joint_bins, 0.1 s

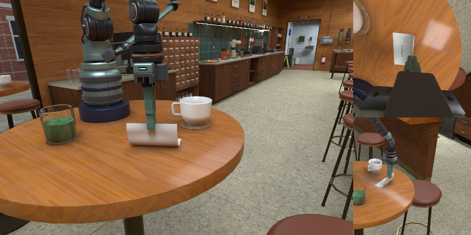R joints 20 21 122 37 -47, 334 -119 66, -1 0 -100, 47 -88 -1, 2. Camera 673 -477 235, -57 76 -31, 81 59 -3

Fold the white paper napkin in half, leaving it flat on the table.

126 126 131 127 130 0
